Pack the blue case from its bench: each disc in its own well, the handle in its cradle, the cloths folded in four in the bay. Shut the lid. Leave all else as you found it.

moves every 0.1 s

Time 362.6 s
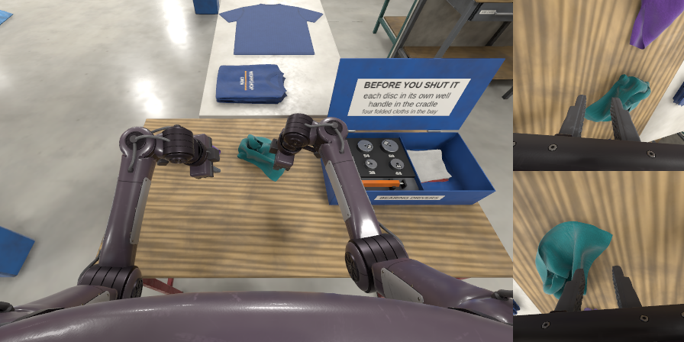C556 R519656364485596524477520405034e557611274 L471647355524589539492462592030e435616262 E500556

R500512504493514497500
R500512505494514497500
R500512505494514497500
R500511504493515497500
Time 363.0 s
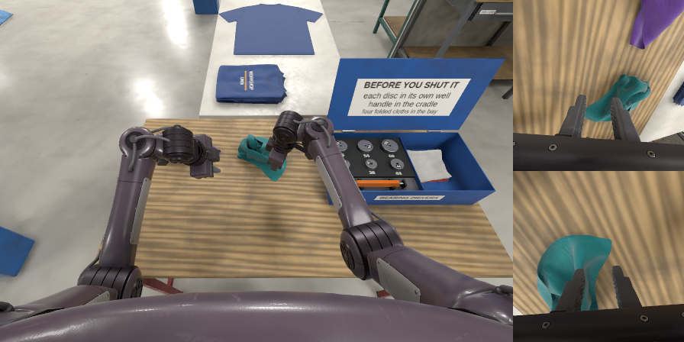C556 R519662367494599516457512410034e555607280 L471647355524589539492462592030e435616262 E500556

R500511504493514498500
R500511503494513498500
R500510502495511498500
R500513502496508499500
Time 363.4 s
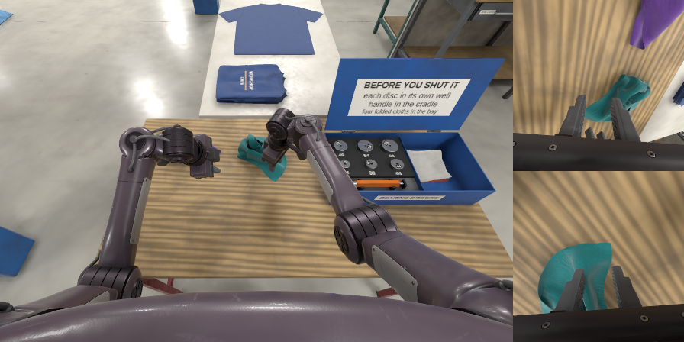C556 R518668369500600506440505420034e552602285 L471647355524589539492462592030e436616262 E500556

R500517502497507500500
R500519501497506500500
R500518501497505500500
R501515500
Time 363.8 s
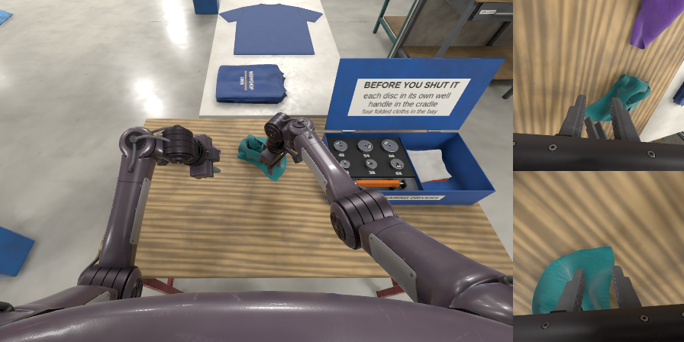C556 R518676370500600500433500426034e549597291 L471647355524589539492462592030e435616262 E500556

R501512499500501500500
R500510498
R500509498
R501509498
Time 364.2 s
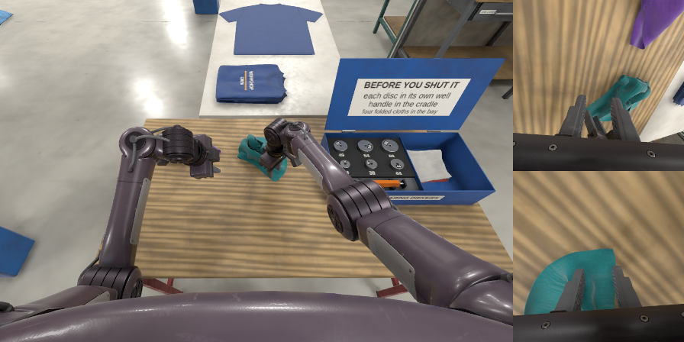C556 R518682370501600500432500426034e548594293 L471647355524589539492462592030e435616262 E500556

R501508498
R501503498
hold
hold
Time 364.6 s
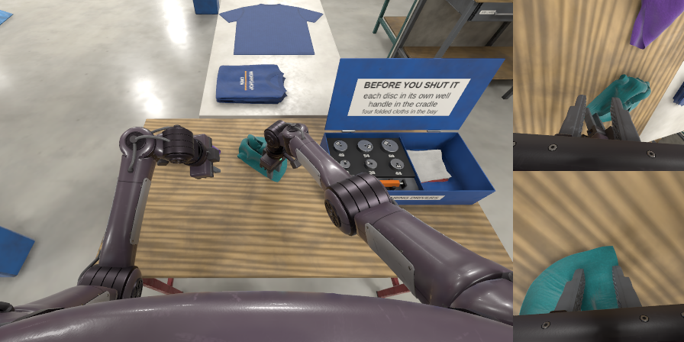C556 R518684371500600500432500426034e546592294 L471647355524589539492462592030e436616262 E500556

R501501496500500500493
hold
hold
R501501496500500500504
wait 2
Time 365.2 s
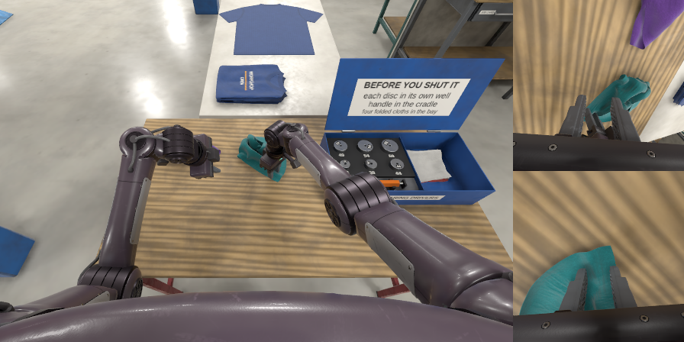C556 R518684371500600500432500426028e546591295 L471647355524589539492462592030e436616262 E500556

R502501497500501500495
hold
hold
hold
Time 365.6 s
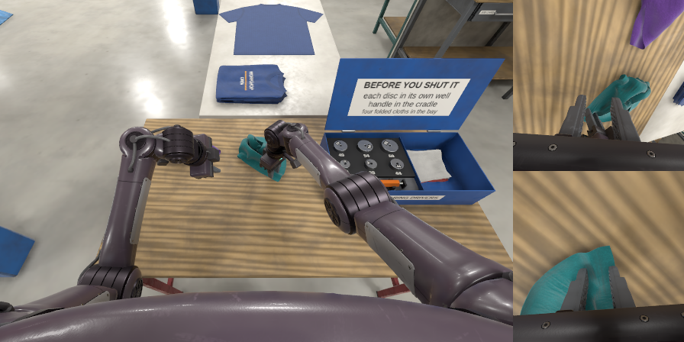C556 R518684371500600500432500427023e546591295 L471647356524589539492462592030e436616262 E500556

hold
hold
R502501496500500500495
hold
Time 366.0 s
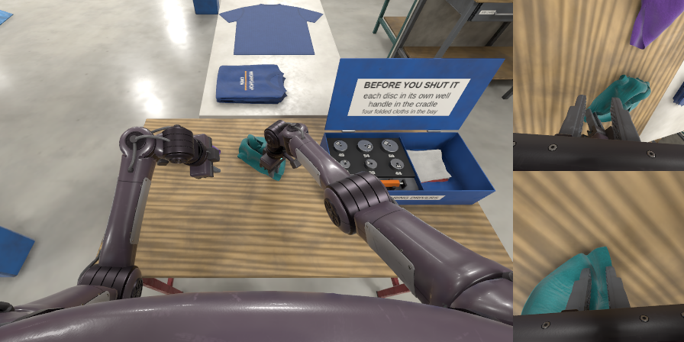C556 R518684371500600500432500427018e546591295 L471647356524589539492462592030e436616262 E500556

hold
R502501496500500500495
hold
R502501496500500500496 L501499499
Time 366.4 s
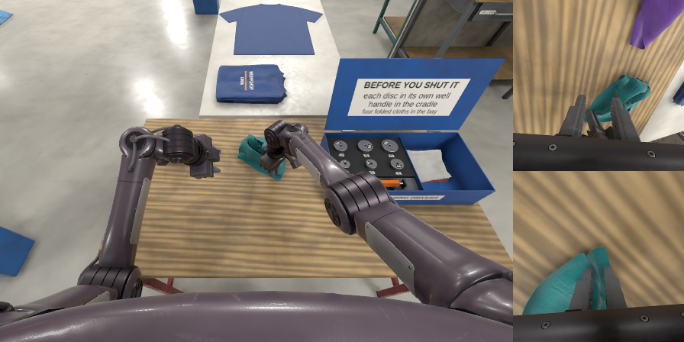C556 R518684371500600500432500427009e546591295 L471647355524589539492462592030e436616262 E500556

hold
hold
R502501496500500500495
hold
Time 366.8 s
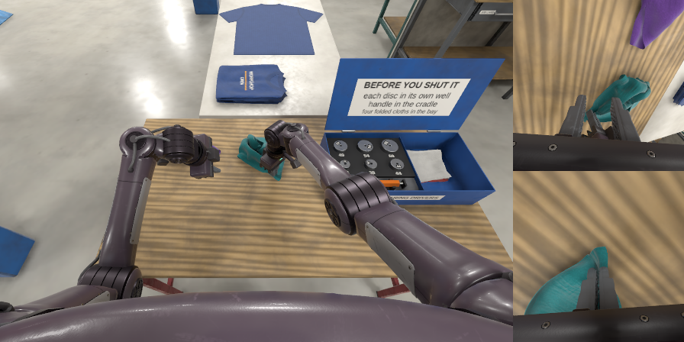C556 R518684371500600500432500427002e546591295 L472647355524589539492462592030e436616262 E500556

hold
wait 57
R501493496502499500500 L499498493501498499500
R500486494503499500500 L498498486502496497500
R499478493505498501500 L497498480503495497500
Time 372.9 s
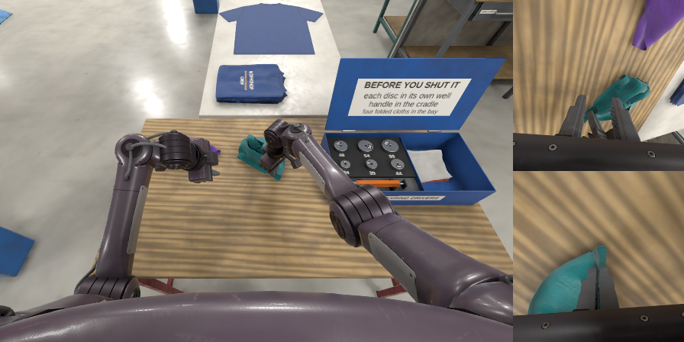C556 R518680369500600503433502426002e549596290 L471646351525588541487461591030e435617257 E500556

R499473493506498501500 L496497479503495497500
R499472494506498501500 L496497479503495496500
R498473495506498502500 L496498480503495496500
R499475495506498502500 L495498481503495496500
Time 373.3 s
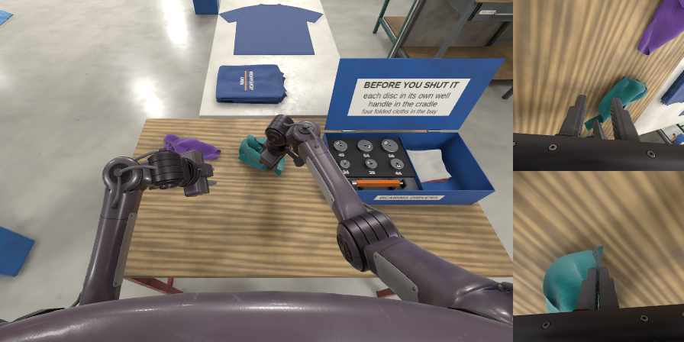C556 R517668368497599513435508424002e554605283 L469646343526584547478458588030e431620245 E500556

R499475494508497503500 L495498481503494496500
R499472492511496504500 L496498480503494496500
R500468491513496505500 L496498479503495496500e495498467
R500467490514496506500 L497498479503495496500e495496467
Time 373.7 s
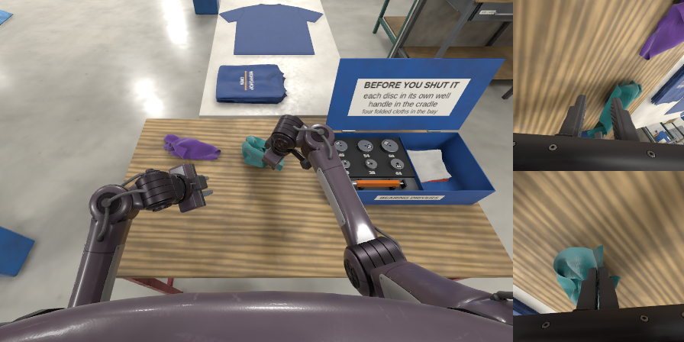C556 R517655365490595530439518423002e557612272 L466645335527580553467456584030e428619230 E500556

R499467490514496506500 L498498479503494496510
R499467491514496506500 L500498481503494495500
R499467491514495506500 L503499483503495494500
R500467490514496506500 L505499487502497491500
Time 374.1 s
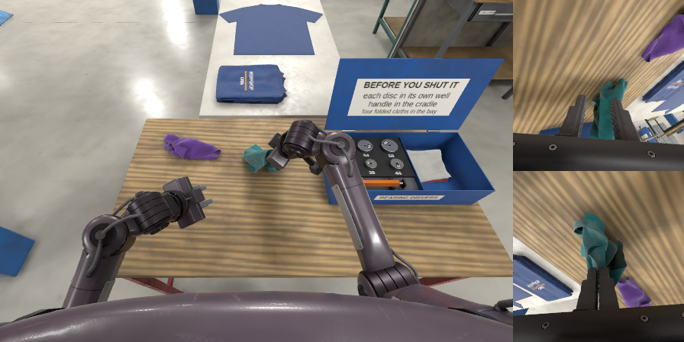C556 R516641361479585549442529424002e563617262 L467644327529576558457456579036e425616215 E500556

R499467490513496506500 L507498490502498488500
R499466489511496507500 L508498491502498486500
R499464488510496507500 L509498491502499485500
R499463487510497506500 L510497492502499484500
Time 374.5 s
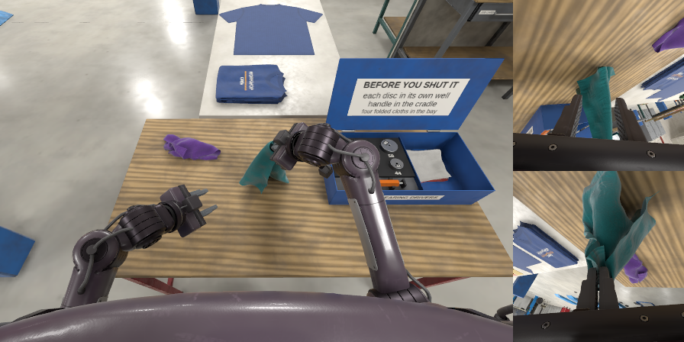C556 R515625357468573561443536427002e566619254 L470644324544566561446464577040e427614207 E500556

R499463488509497506500 L511498492502498484500
R499463487509496507500 L512498491501498485500
R499463487509496507500 L512498492502499485500
R500463487509497506500 L512498492502499484500
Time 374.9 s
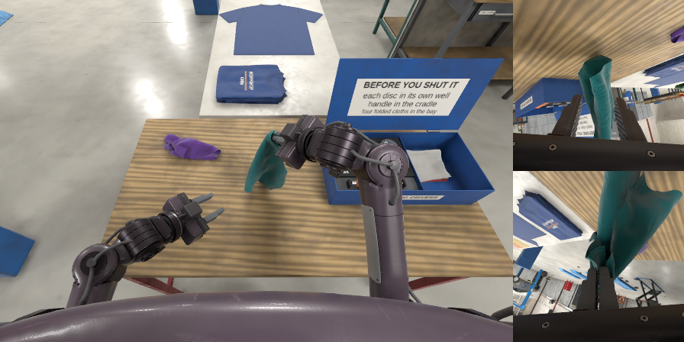C556 R515609351458560568442541429002e561620250 L475643321556552564437476574040e431612201 E500556

R499462487509497506500 L512497492502499485500
R499463487509497507500e502500502 L511497492502499486500e513498492
R499465488509497506500e517498504 L509498493501498486500
R500471490507497505500e524497505 L507498495501499489500
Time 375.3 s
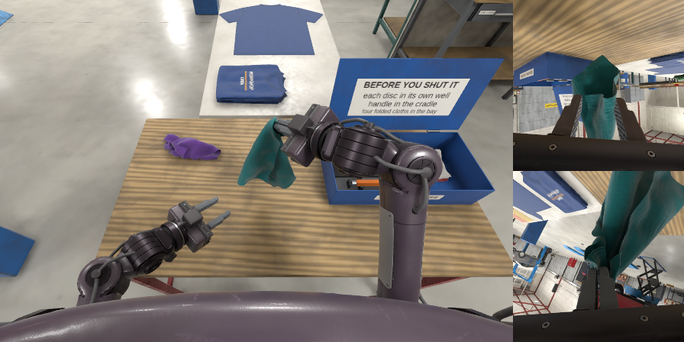C556 R514593346450546574442545432002e563620250 L480642318565538566432489572040e437610197 E500556

R501479492505498504500e523496505 L506498496501500493500
R500489495e514498502
hold
L500499499
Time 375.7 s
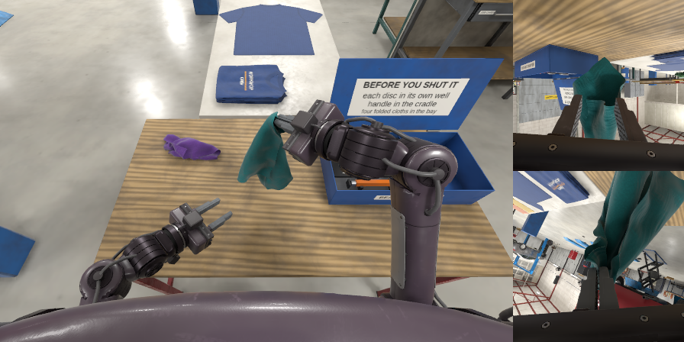C556 R514589345448543574441545433002e569619251 L480642317566535567431492572040e437610197 E500556

hold
hold
R501499499
hold
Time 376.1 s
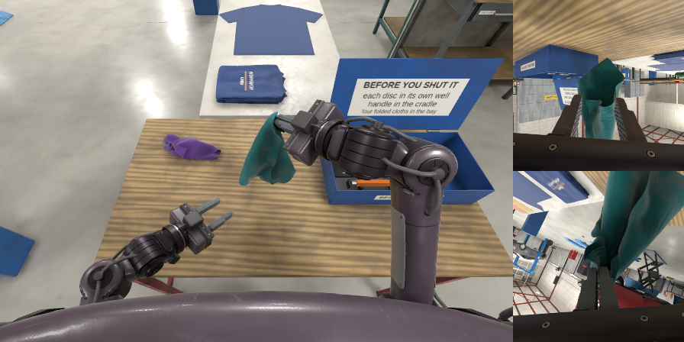C556 R514589345448543574441545433002e569619251 L481642317566535567432492572040e437610197 E500556

hold
hold
hold
L500500499
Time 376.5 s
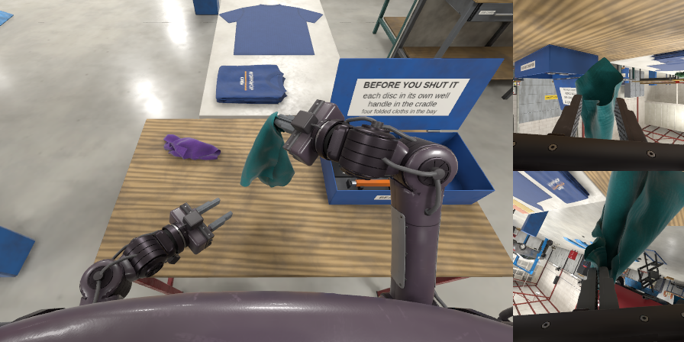C556 R514589345448543574441545433002e569619251 L481642317566535567432492572040e438610197 E500556

R500500499 L501500499
L501500499
hold
hold
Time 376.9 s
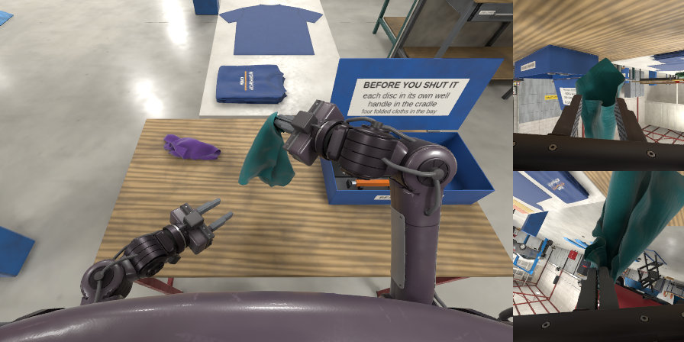C556 R514589345448543574441545433002e569619251 L481642317566535567432492572040e438610197 E500556

hold
hold
R501499499
hold
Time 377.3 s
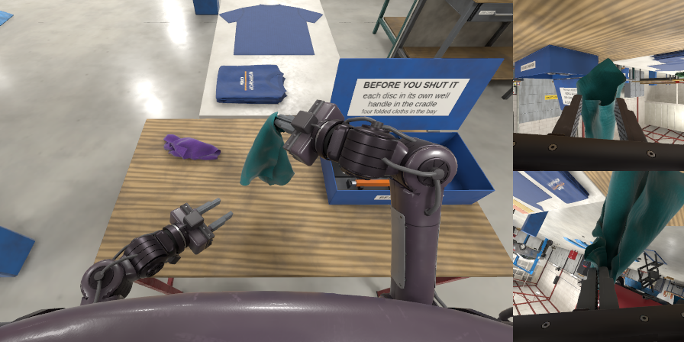C556 R514589345448543574441545433002e569619251 L481642317566535567432492572040e438610197 E500556

hold
R500499499
hold
hold
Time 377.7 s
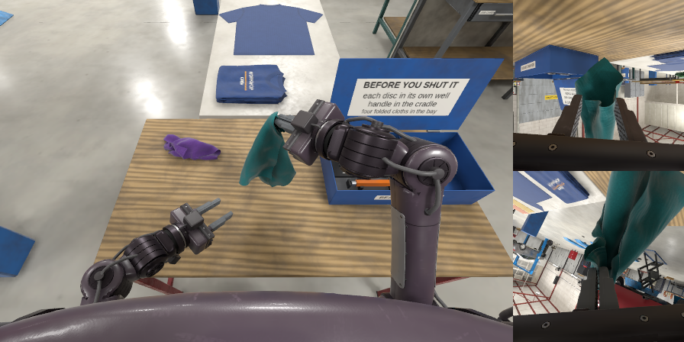C556 R514589345448543574441545433002e569619251 L481642317566535567432492572040e438610197 E500556

hold
hold
hold
hold
hold
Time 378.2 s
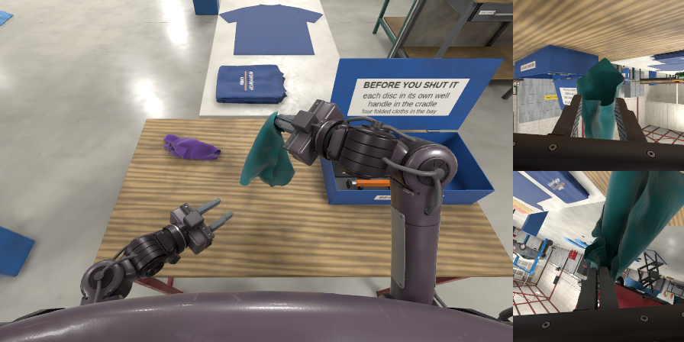C556 R514589345448543574441545433002e569619251 L481642317566535567432492572040e438610197 E500556

hold
hold
hold
hold
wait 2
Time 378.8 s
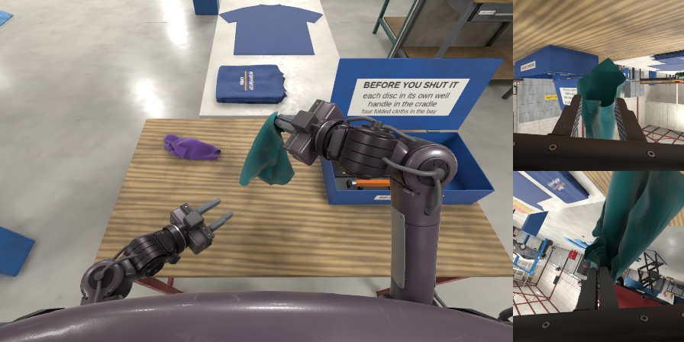C556 R514589345448543574441545433002e569619251 L481642317566535567432492572040e438610197 E500556

Le493499500
Le478497500
Le467494501
Le464492504
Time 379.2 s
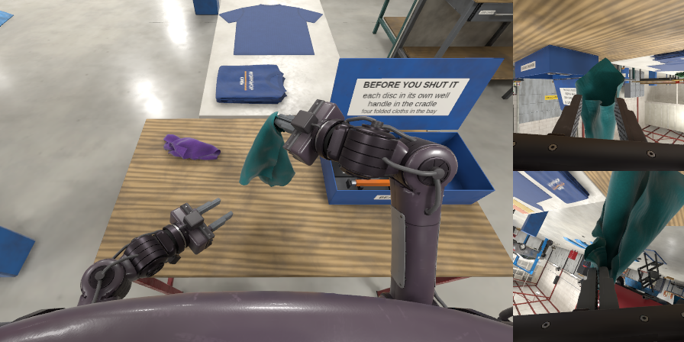C556 R514589345448543574441545433002e569619251 L481642317566535567432492572040e429609197 E500556

Le464491506
Le464491508
Le465490510
Le467489512
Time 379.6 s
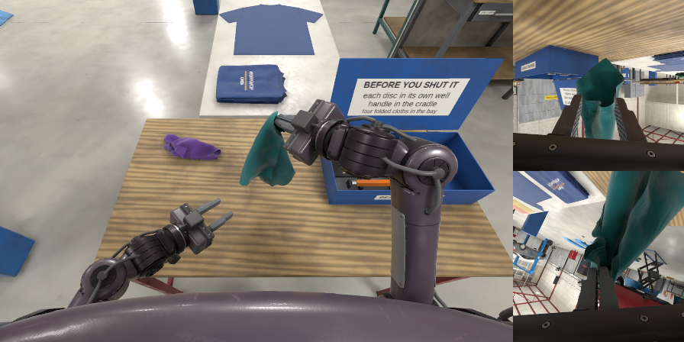C556 R514589345448543574441545433002e569619252 L481642317566535566432492572040e413604200 E500556

Le469488514
Le471488515
R501499499501499498500 L501499499500499499500e483492510
R502500499502499495500 L503499498501498499500e496498502
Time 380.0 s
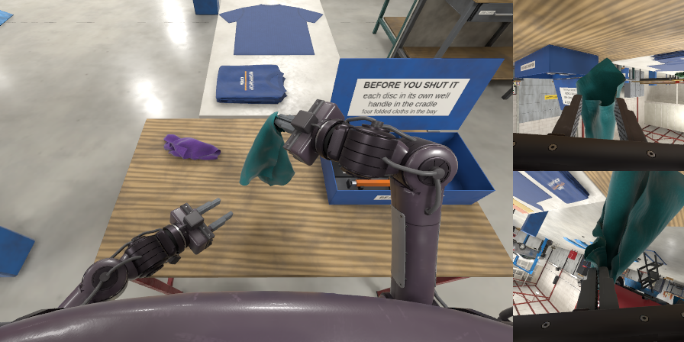C556 R515589345448543574442546433002e570619252 L481642317566534567431492572040e402599205 E500556

R503500498504500493500 L505499497501497499500e505502496
R504499498505500491500 L507498497500497499500
R504499498505500489500 L508498496500496499500
R504500499505500488500 L508499496501495499500
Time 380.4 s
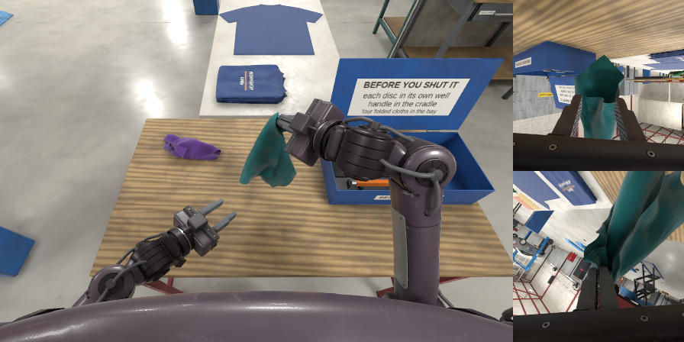C556 R516589345454545577450558436002e572619252 L483641317563533570427493568040e405600203 E500556

R503500499504499489500 L509499496501495498500
R503499499504499489500 L509498497501494498500
R503499499505500489500 L509498496500494498500
R504500498505500489500 L509498496500495498500
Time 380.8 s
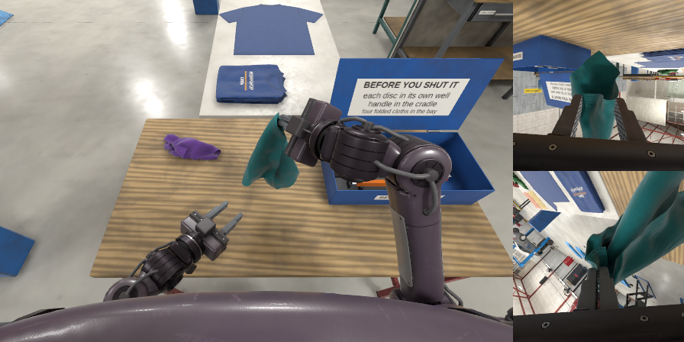C556 R517590345462547580461570440002e576617253 L487641315558531576422495562040e411602198 E500556

R504500498505499489500 L509498495501495499500
R503499499505499489500 L509498496501495499500
R503498499505499489500 L509498496501495498500
R503498499505500489500 L509498496501494498500
